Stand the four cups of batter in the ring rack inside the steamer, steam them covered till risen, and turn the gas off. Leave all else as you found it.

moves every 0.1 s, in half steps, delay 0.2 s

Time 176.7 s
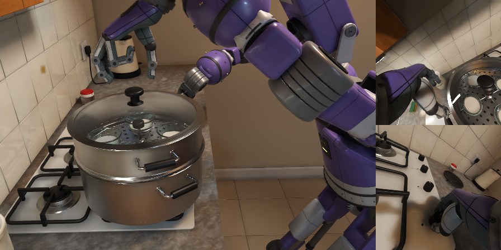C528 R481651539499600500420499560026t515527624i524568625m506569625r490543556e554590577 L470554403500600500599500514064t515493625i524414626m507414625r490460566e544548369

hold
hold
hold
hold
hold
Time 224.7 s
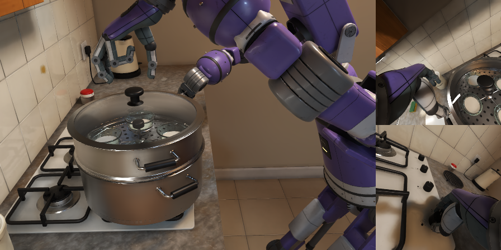C528 R481651539499600500420499560026t516527624i525568625m507569625r490543556e554590577 L470554403500600500599500514064t515493625i524414626m507414625r490460566e544548369

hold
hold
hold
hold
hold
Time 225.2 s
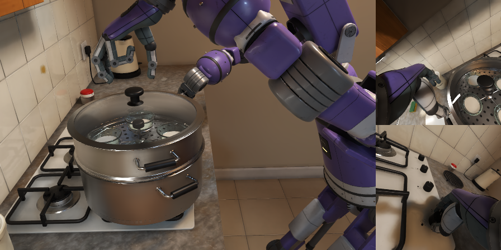C528 R481651539499600500420499560026t516527624i525568625m507569625r490543556e554590577 L470554403500600500599500514064t515493625i524414626m507414625r490460566e544548369

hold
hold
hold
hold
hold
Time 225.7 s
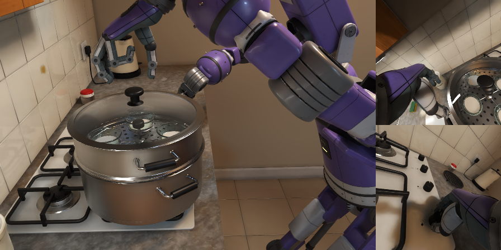C528 R481651539499600500420499560026t516527624i525568625m507569625r490543556e554590577 L470554403500600500599500514064t515493625i524414626m507414625r490460566e544548369

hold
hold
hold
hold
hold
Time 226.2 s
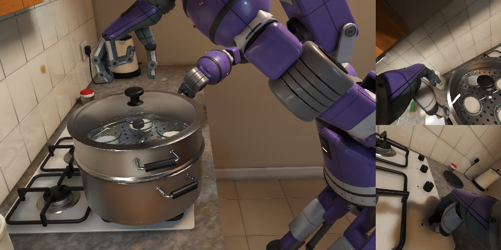C528 R481651539499600500420499560026t516527624i525568625m507569625r490543556e554590577 L470554403500600500599500514064t515493625i524414626m507414625r490460566e544548369

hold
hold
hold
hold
Rt503527491i497484495
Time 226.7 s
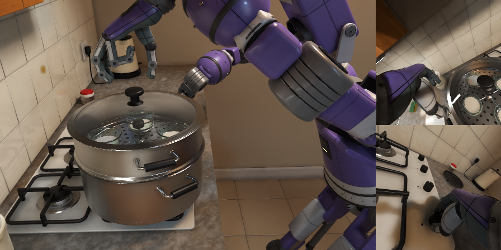C528 R481651539499600500420499560026t516527624i525568625m507569625r490543556e554590577 L470554403500600500599500514064t515493625i524414626m507414625r490460566e544548369

hold
hold
hold
hold
hold
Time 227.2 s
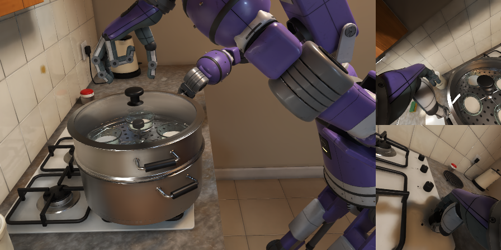C528 R481651539499600500420499560026t516527624i524568625m507569625r490543556e554590577 L470554403500600500599500514064t515493625i524414626m507414625r490460566e544548369

hold
hold
hold
hold
hold
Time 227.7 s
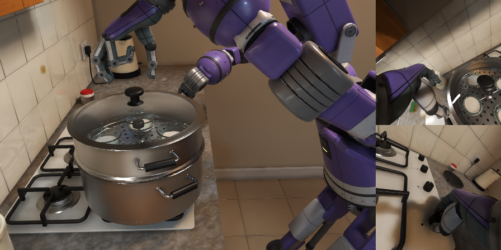C528 R481651539499600500420499560026t516527624i524568625m507569625r490543556e554590577 L470554403500600500599500514064t515493625i524414626m507414625r490460566e544548369

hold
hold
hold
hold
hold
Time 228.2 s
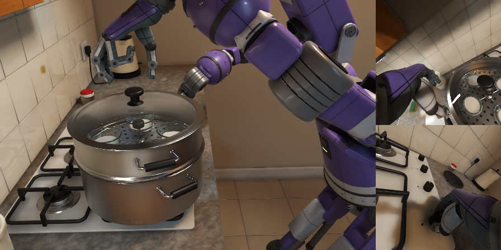C528 R481651539499600500420499560026t516527624i524568625m507569625r490543556e554590577 L470554403500600500599500514064t515493625i524414626m507414625r490460566e544548369

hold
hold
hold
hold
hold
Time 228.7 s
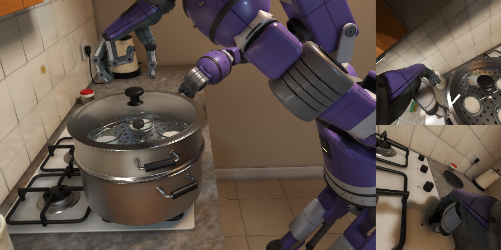C528 R481651539499600500420499560026t516527624i524568625m507569625r490543556e554590577 L470554403500600500599500514064t515493625i524414626m507414625r490460566e544548369

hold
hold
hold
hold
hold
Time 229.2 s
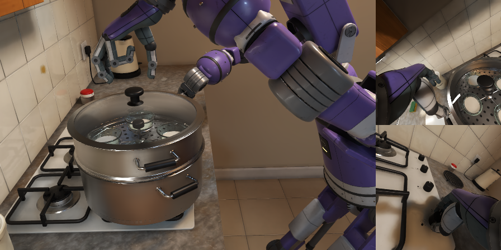C528 R481651539499600500420499560026t516527624i524568625m507569625r490543556e554590577 L470554403500600500599500514064t515493625i524414626m507414625r490460566e544548369

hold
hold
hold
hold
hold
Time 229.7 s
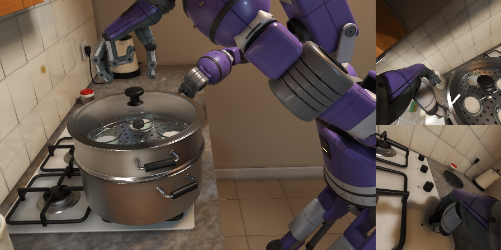C528 R481651539499600500420499560026t516527624i524568625m507569625r490543556e554590577 L470554403500600500599500514064t515493625i524414626m507414625r490460566e544548369

Rt502527490
hold
hold
hold
hold
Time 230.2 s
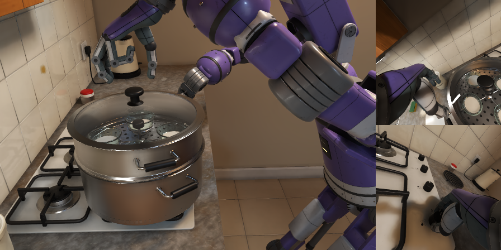C528 R481651539499600500420499560026t516527624i524568625m507569625r490543556e554590577 L470554403500600500599500514064t515493625i524414626m507414625r490460566e544548369

hold
hold
hold
hold
hold
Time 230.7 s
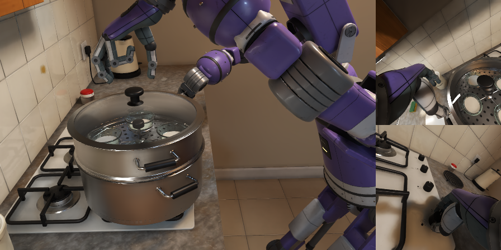C528 R481651539499600500420499560026t516527624i524568625m507569625r490543556e554590577 L470554403500600500599500514064t515493625i524414626m507414625r490460566e544548369

hold
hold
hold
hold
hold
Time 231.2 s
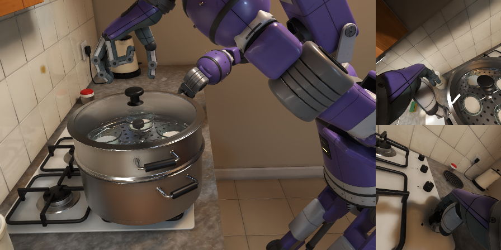C528 R481651539499600500420499560026t516527624i524568625m507569625r490543556e554590577 L470554403500600500599500514064t515493625i524414626m507414625r490460566e544548369

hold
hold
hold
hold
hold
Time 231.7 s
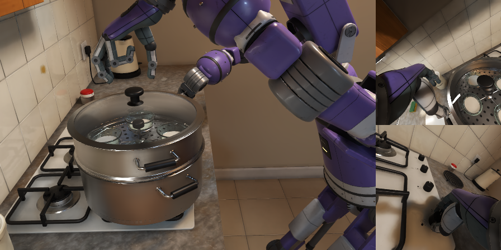C528 R481651539499600500420499560026t516527624i524568625m507569625r490543556e554590577 L470554403500600500599500514064t515493625i524414626m507414625r490460566e544548369

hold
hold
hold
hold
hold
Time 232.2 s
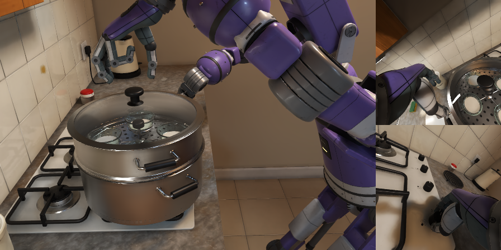C528 R481651539499600500420499560026t516527624i524568625m507569625r490543556e554590577 L470554403500600500599500514064t515493625i524414626m507414625r490460566e544548369

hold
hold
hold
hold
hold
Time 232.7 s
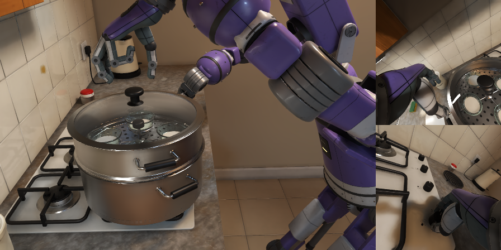C528 R481651539499600500420499560026t516527624i524568625m507569625r490543556e554590577 L470554403500600500599500514064t515493625i524414626m507414625r490460566e544548369

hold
Rt501527490
hold
hold
hold
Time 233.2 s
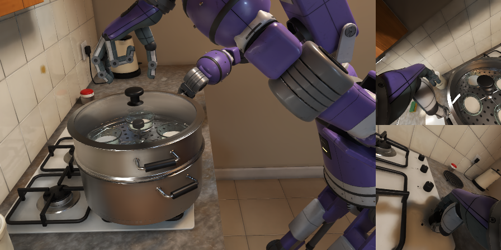C528 R481651539499600500420499560026t516527624i524568625m507569625r490543556e554590577 L470554403500600500599500514064t515493625i524414626m507414625r490460566e544548369

hold
hold
hold
hold
hold
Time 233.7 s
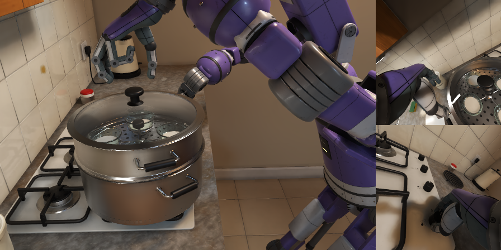C528 R481651539499600500420499560026t516527624i524568625m507569625r490543556e554590577 L470554403500600500599500514064t515493625i524414626m507414625r490460566e544548369

hold
hold
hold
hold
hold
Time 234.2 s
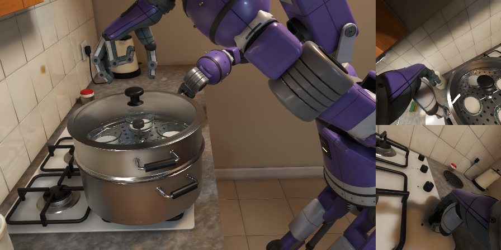C528 R481651539499600500420499560026t516527624i524568625m507569625r490543556e554590577 L470554403500600500599500514064t515493625i524414626m507414625r490460566e544548369

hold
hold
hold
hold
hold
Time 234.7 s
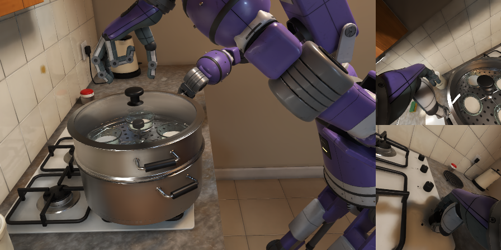C528 R481651539499600500420499560026t516527624i524568625m507569625r490543556e554590577 L470554403500600500599500514064t515493625i524414626m507414625r490460566e544548369

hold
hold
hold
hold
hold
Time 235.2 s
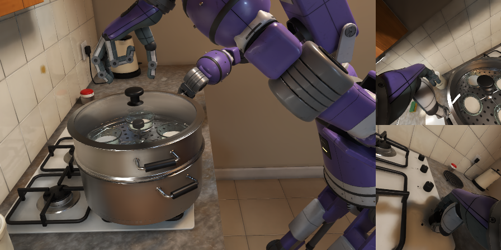C528 R481651539499600500420499560026t516527624i524568625m507569625r490543556e554590577 L470554403500600500599500514064t515493625i524414626m507414625r490460566e544548369

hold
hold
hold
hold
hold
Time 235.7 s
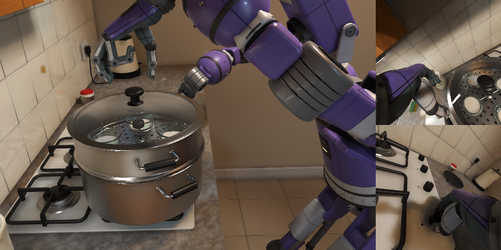C528 R481651539499600500420499560026t516527624i524568625m507569625r490543556e554590577 L470554403500600500599500514064t515493625i524414626m507414625r490460566e544548369

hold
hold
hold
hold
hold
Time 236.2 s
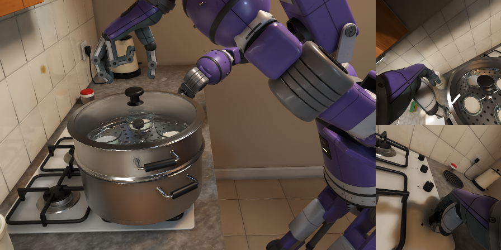C528 R481651539499600500420499560026t516527624i524568625m507569625r490543556e554590577 L470554403500600500599500514064t515493625i524414626m507414625r490460566e544548369

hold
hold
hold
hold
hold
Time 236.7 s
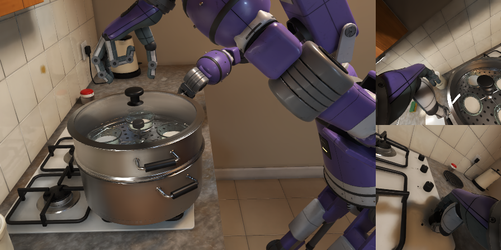C528 R481651539499600500420499560026t516527624i524568625m507569625r490543556e554590577 L470554403500600500599500514064t515493625i524414626m507414625r490460566e544548369

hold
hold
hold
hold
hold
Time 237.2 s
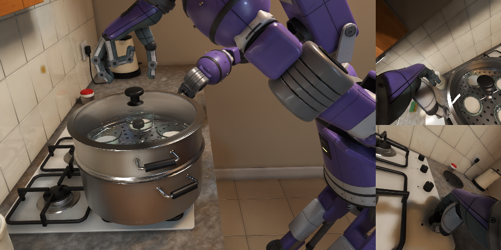C528 R481651539499600500420499560026t516527624i524568625m507569625r490543556e554590577 L470554403500600500599500514064t515493625i524414626m507414625r490460566e544548369

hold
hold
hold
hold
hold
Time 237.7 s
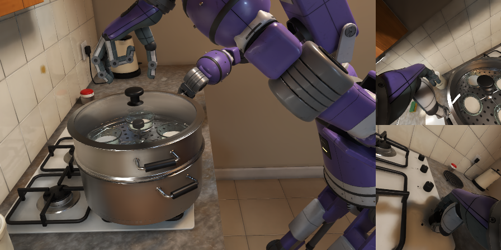C528 R481651539499600500420499560026t516527624i524568625m507569625r490543556e554590577 L470554403500600500599500514064t515493625i524414626m507414625r490460566e544548369

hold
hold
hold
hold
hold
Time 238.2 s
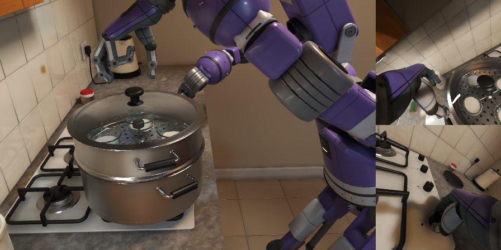C528 R481651539499600500420499560026t516527624i524568625m507569625r490543556e554590577 L470554403500600500599500514064t515493625i524414626m507414625r490460566e544548369

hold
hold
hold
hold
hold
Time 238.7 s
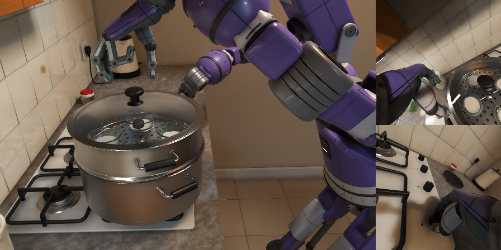C528 R481651539499600500420499560026t516527624i524568625m507569625r490543556e554590577 L470554403500600500599500514064t515493625i524414626m507414625r490460566e544548369

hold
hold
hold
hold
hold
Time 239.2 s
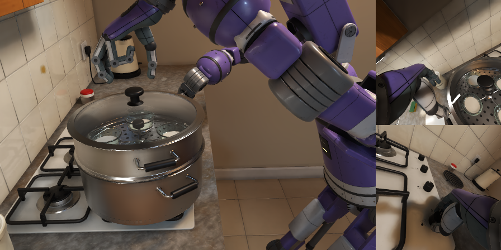C528 R481651539499600500420499560026t516527624i524568625m507569625r490543556e554590577 L470554403500600500599500514064t515493625i524414626m507414625r490460566e544548369

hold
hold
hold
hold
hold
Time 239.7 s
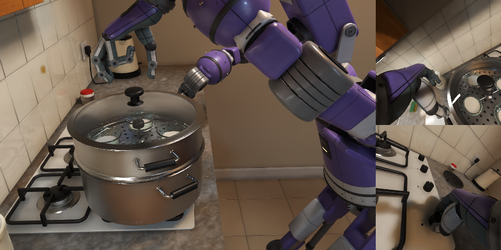C528 R481651539499600500420499560026t516527624i524568625m507569625r490543556e554590577 L470554403500600500599500514064t515493625i524414626m507414625r490460566e544548369

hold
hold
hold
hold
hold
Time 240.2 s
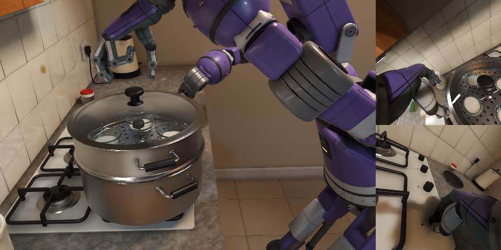C528 R481651539499600500420499560026t516527624i524568625m507569625r490543556e554590577 L470554403500600500599500514064t515493625i524414626m507414625r490460566e544548369

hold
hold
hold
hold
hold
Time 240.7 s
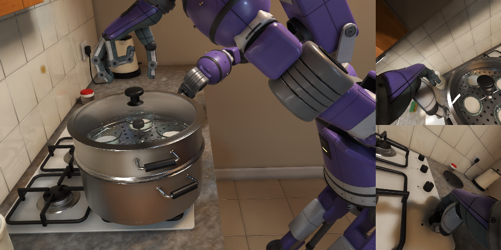C528 R481651539499600500420499560026t516527624i524568625m507569625r490543556e554590577 L470554403500600500599500514064t515493625i524414626m507414625r490460566e544548369

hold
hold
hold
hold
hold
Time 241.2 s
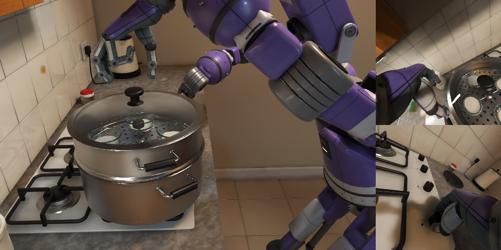C528 R481651539499600500420499560026t516527624i524568625m507569625r490543556e554590577 L470554403500600500599500514064t515493625i524414626m507414625r490460566e544548369

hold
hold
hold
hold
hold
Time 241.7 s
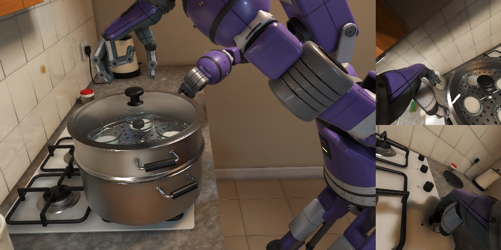C528 R481651539499600500420499560026t516527624i524568625m507569625r490543556e554590577 L470554403500600500599500514064t515493625i524414626m507414625r490460566e544548369

Rt500527490i498485495m499489497
hold
hold
hold
hold
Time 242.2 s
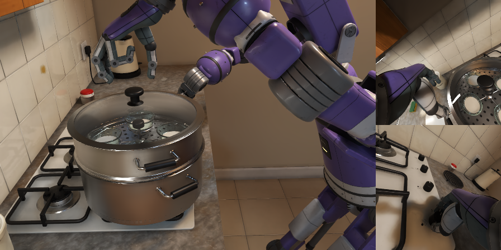C528 R481651539499600500420499560026t515528624i525568625m506569626r490543556e554590577 L470554403500600500599500514064t515493625i524414626m507414625r490460566e544548369

hold
hold
hold
hold
hold
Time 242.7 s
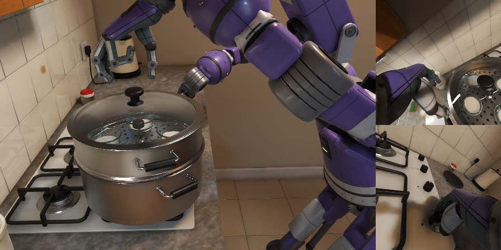C528 R481651539499600500420499560026t515528624i525568625m506569626r490543556e554590577 L470554403500600500599500514064t515493625i524414626m507414625r490460566e544548369

hold
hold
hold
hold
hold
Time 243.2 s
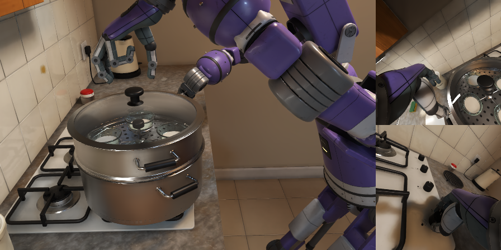C528 R481651539499600500420499560026t515528624i525568625m506569626r490543556e554590577 L470554403500600500599500514064t515493625i524414626m507414625r490460566e544548369

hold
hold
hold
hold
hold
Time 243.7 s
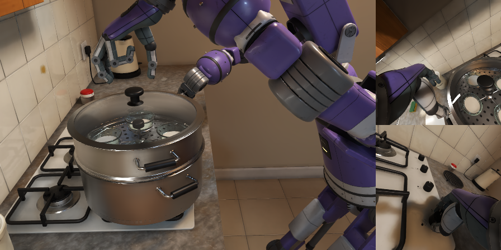C528 R481651539499600500420499560026t515528624i525568625m506569626r490543556e554590577 L470554403500600500599500514064t515493625i524414626m507414625r490460566e544548369

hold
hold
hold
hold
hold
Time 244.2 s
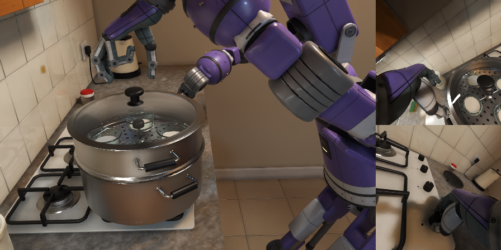C528 R481651539499600500420499560026t515528624i525568625m506569626r490543556e554590577 L470554403500600500599500514064t515493625i524414626m507414625r490460566e544548369

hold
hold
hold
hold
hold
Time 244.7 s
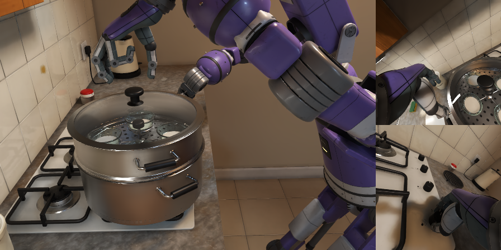C528 R481651539499600500420499560026t515528624i525568625m506569626r490543556e554590577 L470554403500600500599500514064t515493625i524414626m507414625r490460566e544548369

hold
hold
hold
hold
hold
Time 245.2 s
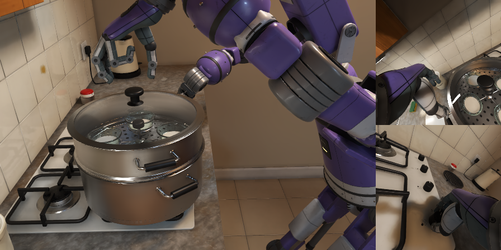C528 R481651539499600500420499560026t515528624i525568625m506569626r490543556e554590577 L470554403500600500599500514064t515493625i524414626m507414625r490460566e544548369

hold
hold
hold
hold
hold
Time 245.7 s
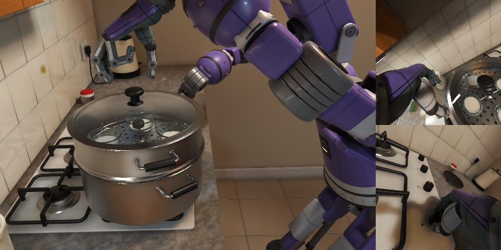C528 R481651539499600500420499560026t515528624i525568625m506569626r490543556e554590577 L470554403500600500599500514064t515493625i524414626m507414625r490460566e544548369

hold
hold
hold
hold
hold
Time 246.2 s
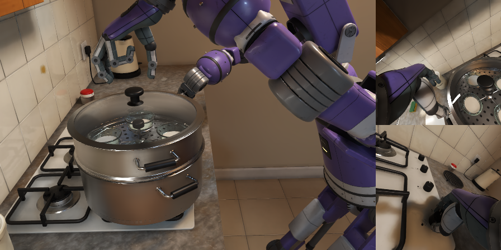C528 R481651539499600500420499560026t515528624i525568625m506569626r490543556e554590577 L470554403500600500599500514064t515493625i524414626m507414625r490460566e544548369

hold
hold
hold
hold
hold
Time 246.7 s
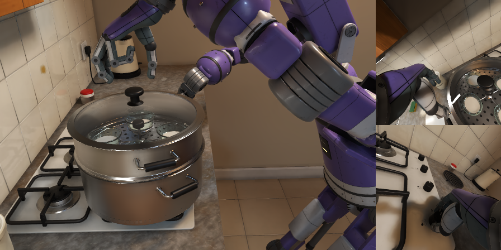C528 R481651539499600500420499560026t515528624i525568625m506569626r490543556e554590577 L470554403500600500599500514064t515493625i524414626m507414625r490460566e544548369

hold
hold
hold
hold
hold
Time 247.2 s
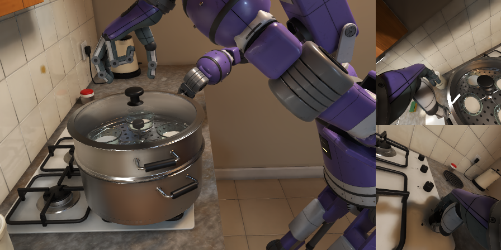C528 R481651539499600500420499560026t515528624i525568625m506569626r490543556e554590577 L470554403500600500599500514064t515493625i524414626m507414625r490460566e544548369

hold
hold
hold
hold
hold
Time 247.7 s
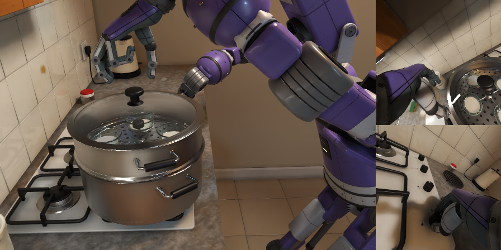C528 R481651539499600500420499560026t515528624i525568625m506569626r490543556e554590577 L470554403500600500599500514064t515493625i524414626m507414625r490460566e544548369

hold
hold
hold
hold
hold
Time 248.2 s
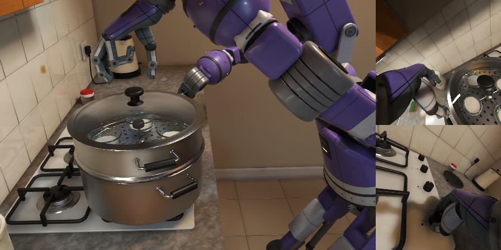C528 R481651539499600500420499560026t515528624i525568625m506569626r490543556e554590577 L470554403500600500599500514064t515493625i524414626m507414625r490460566e544548369

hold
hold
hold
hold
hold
